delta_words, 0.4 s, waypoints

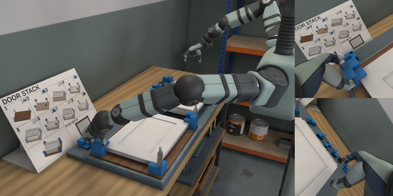R 272 494 1637, -1 100 0, -94 -1 35, 62, tips 12 2 105, 20 77 105, 5 77 105, -8 34 55. L -173 620 977, 19 91 38, 89 0 -46, 48, tips 12 -6 105, 20 -67 105, 5 -67 105, -8 -36 47. Base. Camera 716, 1 41 91, 100 -3 0

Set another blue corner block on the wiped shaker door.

R right 0 tipaway 0 close 1t500500500i500500500m500500500r500500500 L right 1 open 13t500507500i500491500m500490500r500501502 B500500500
